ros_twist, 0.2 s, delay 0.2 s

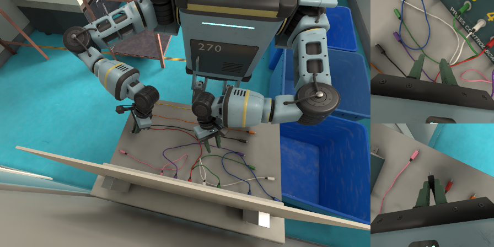R 425 -316 79, 28 -37 -88, -79 -62 1, 12. L 446 33 92, 39 31 -86, 58 -81 -3, 36. Base. Camera 675 -15 765, -42 -12 -90, -21 98 -3

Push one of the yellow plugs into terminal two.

right_twist: {linear: {x: 0.103, y: 0.048, z: 0.024}, angular: {x: 0.03, y: 0.00, z: 0.75}}
right_gripper: {position: 0.000}
left_twist: {linear: {x: -0.134, y: 0.092, z: -0.007}, angular: {x: 0.08, y: -0.06, z: 0.73}}
left_gripper: {position: 0.036}
cmd_vel: {linear: {x: 0.000, y: 0.000}, angular: {z: 0.00}}
